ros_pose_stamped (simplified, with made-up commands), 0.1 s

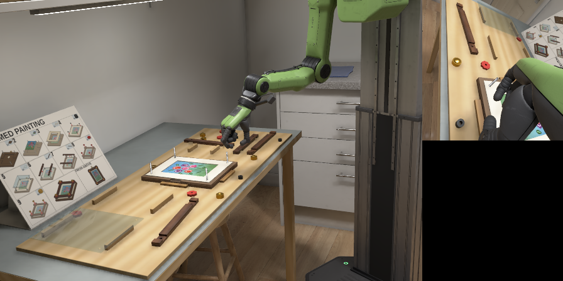R 474 -194 118, 0 0 -100, 99 -10 0, 15, tips 18 25 107, 18 68 108, 6 44 74, -10 41 66. Base. Camera 1443 1051 648, -55 -78 -30, -80 59 -7
pose: {position: {x: 0.4737, y: -0.1941, z: 0.1180}, orientation: {x: 0.743, y: 0.670, z: -0.001, w: 0.001}}
gripper: {position: 0.0152}
thumb: {thumb_x: 0.0175, thumb_y: 0.0254, thumb_z: 0.1067}
index: {index_x: 0.0176, index_y: 0.0676, index_z: 0.1079}
middle: {middle_x: 0.0061, middle_y: 0.0437, middle_z: 0.0744}
ring: {ring_x: -0.0101, ring_y: 0.0405, ring_z: 0.0659}
base: {forward: 0.0000, left: 0.0000, turn_left: 0.000}

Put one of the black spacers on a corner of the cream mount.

pose: {position: {x: 0.4744, y: -0.1935, z: 0.1133}, orientation: {x: 0.741, y: 0.671, z: -0.001, w: 0.001}}
gripper: {position: 0.0148}
thumb: {thumb_x: 0.0170, thumb_y: 0.0250, thumb_z: 0.1063}
index: {index_x: 0.0174, index_y: 0.0672, index_z: 0.1072}
middle: {middle_x: 0.0060, middle_y: 0.0437, middle_z: 0.0746}
ring: {ring_x: -0.0100, ring_y: 0.0405, ring_z: 0.0652}
